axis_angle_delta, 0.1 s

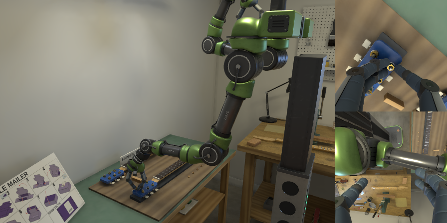R 221 -274 1747, -17 4 -98, 99 0 -17, 90, tips 0 -54 146, 12 53 147, -12 53 147. L 577 260 930, -1 -1 -100, 86 51 -1, 10, tips 0 15 146, 12 -11 146, -12 -13 147. Base. Camera -215 1189 1672, 53 -81 -27, -84 -55 1

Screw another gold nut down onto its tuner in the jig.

right position: 0.0 0.0 0.0; gripper: 9.0; thumb: 0.0 0.0 0.0; index: 0.0 0.0 0.0; middle: 0.0 0.0 0.0
left position: 0.1 0.2 0.2; rotation: 0.01 0.00 1.00 36.5; gripper: 1.2; thumb: 0.0 0.0 0.0; index: 0.0 -0.2 0.0; middle: 0.0 0.0 0.0
base: 0.0 0.0 0.0
